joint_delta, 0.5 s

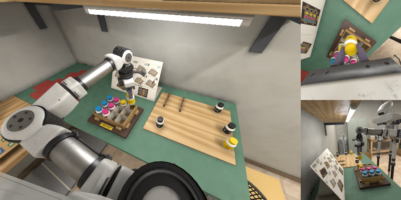R joints -82 99 79 104 79 98 32, 662 242 204, 0 0 -100, -81 -58 0, 35. Torso joints 630. Base. Head 14 46. Camera 248 19 623, 68 17 -72, 24 -97 0

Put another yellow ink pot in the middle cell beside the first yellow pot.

R424478514463528499618495 B500500500
